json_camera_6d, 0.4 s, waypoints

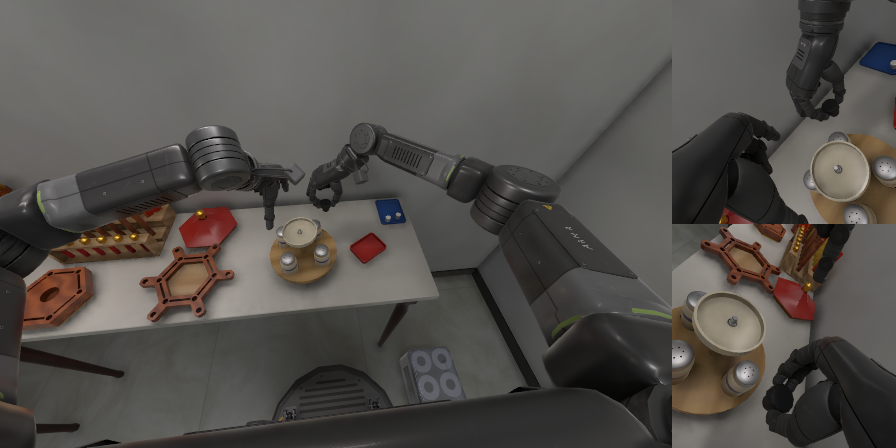R -30 -61 691, 0 63 77, -100 -4 3, 24, tips 15 27 124, 24 67 125, 6 67 125, -10 43 56, -22 42 51. L -133 -44 551, 0 63 77, -16 76 -63, 72, tips 15 12 123, 15 -105 124, 6 -43 74, -10 -40 66, -21 -39 60. Base. Head -6 50. Camera 654, 0 -63 -78
{"right": {"position": [-0.030, -0.061, 0.691], "rotation": [-0.053, 0.773, -0.633, -0.999, -0.043, 0.031], "gripper": 0.024, "thumb": [0.015, 0.027, 0.124], "index": [0.024, 0.067, 0.125], "middle": [0.006, 0.067, 0.125], "ring": [-0.010, 0.043, 0.056], "little": [-0.022, 0.042, 0.051]}, "left": {"position": [-0.133, -0.044, 0.551], "rotation": [0.986, 0.130, -0.101, -0.165, 0.762, -0.626], "gripper": 0.072, "thumb": [0.015, 0.012, 0.123], "index": [0.015, -0.105, 0.124], "middle": [0.006, -0.043, 0.074], "ring": [-0.010, -0.040, 0.066], "little": [-0.021, -0.039, 0.060]}, "base": [0.000, 0.000, 0.000], "head": [-0.100, 0.876]}

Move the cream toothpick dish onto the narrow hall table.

{"right": {"position": [-0.010, -0.059, 0.741], "rotation": [-0.348, 0.727, -0.593, -0.938, -0.271, 0.217], "gripper": 0.009, "thumb": [0.015, 0.037, 0.122], "index": [0.023, 0.062, 0.124], "middle": [0.006, 0.061, 0.123], "ring": [-0.011, 0.043, 0.056], "little": [-0.021, 0.042, 0.052]}, "left": {"position": [-0.099, -0.004, 0.616], "rotation": [0.970, 0.189, -0.151, -0.242, 0.752, -0.614], "gripper": 0.072, "thumb": [0.015, 0.012, 0.123], "index": [0.015, -0.106, 0.124], "middle": [0.006, -0.043, 0.074], "ring": [-0.010, -0.040, 0.066], "little": [-0.021, -0.039, 0.060]}, "base": [0.000, 0.000, 0.000], "head": [-0.099, 0.874]}
